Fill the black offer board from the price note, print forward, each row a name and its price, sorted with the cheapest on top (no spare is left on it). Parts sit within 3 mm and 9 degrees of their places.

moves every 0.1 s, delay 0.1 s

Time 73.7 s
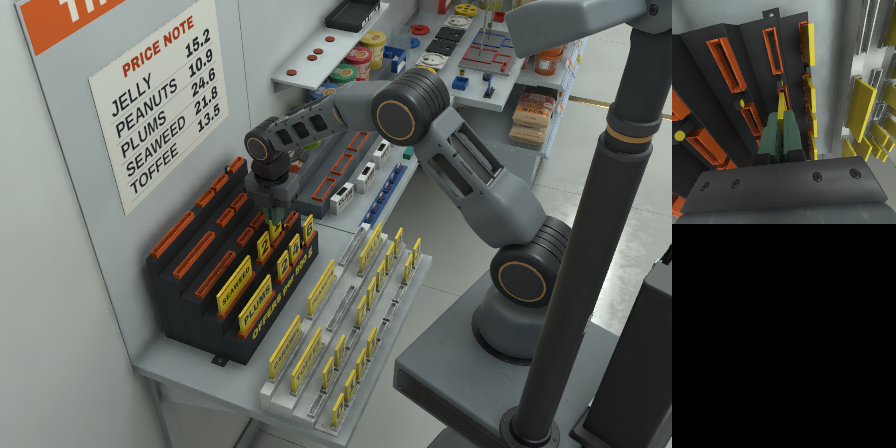C541 R466734519500600500592500460005e527641480

R500506500
R500506500
R500505500
R500504500
hold
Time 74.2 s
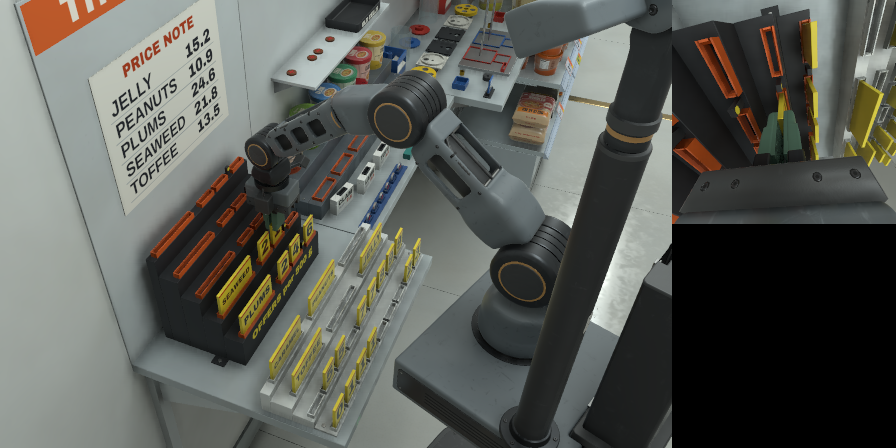C541 R466737519500600500592500460005e526642480

hold
R500500500500500500510
R500500500501500500508
hold
hold
R500499500500500500507
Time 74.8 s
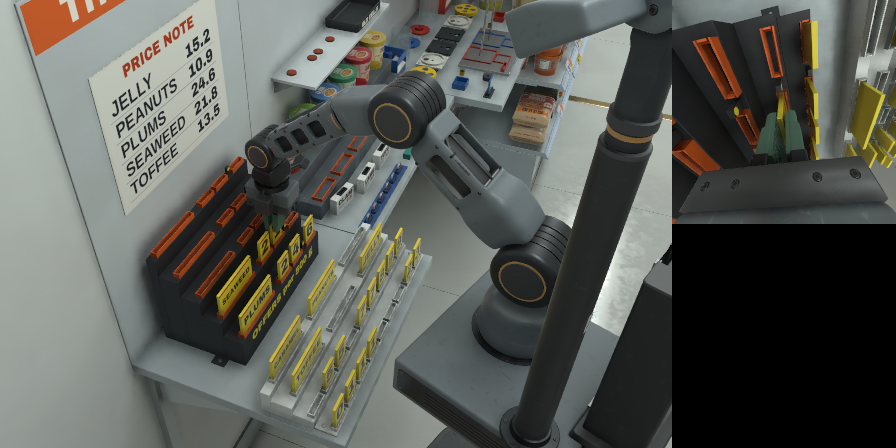C541 R466737519500600501592500460013e526642480

R500490500
R502480499
R514483497
R529495494
R539504492
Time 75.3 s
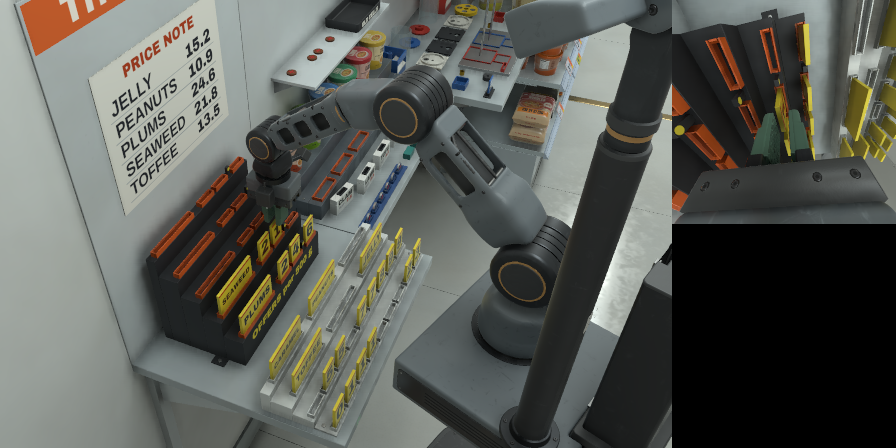C541 R468732518500600501592500460019e529638479

R544508491
R545509490
R545510491
R545511491
R544513491
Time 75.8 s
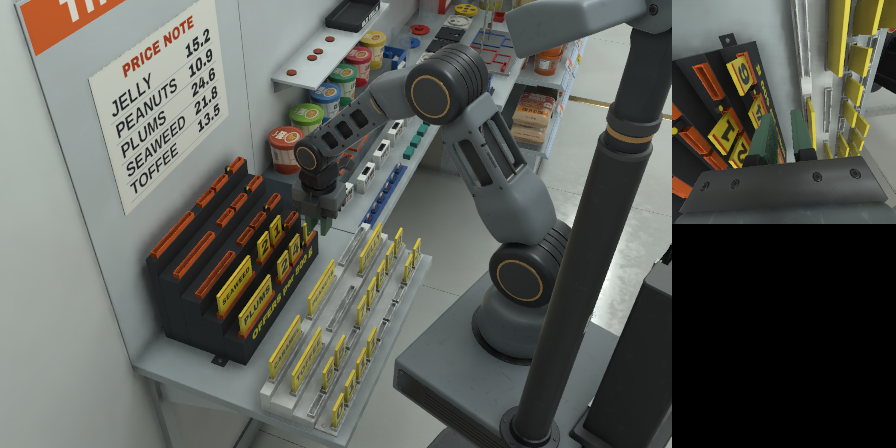C541 R491736514500600501592501460020e540628476

R543516491
R541518491
R537521491
R531524491
R521523494
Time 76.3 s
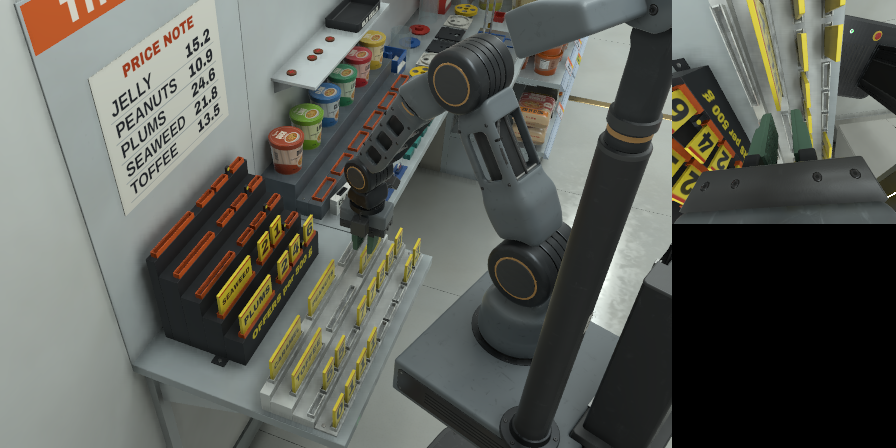C541 R515745510499600501592501460020e548624477

R512518496
R506510498
R502503499
hold
R499500500499500500500
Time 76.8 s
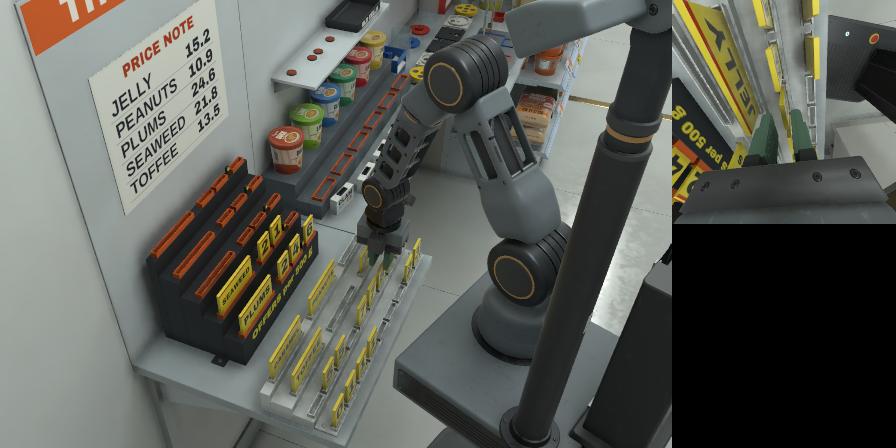C541 R521753508500600501592500460020e547627480

hold
hold
R501507500
R502514501500500500493
R501515501
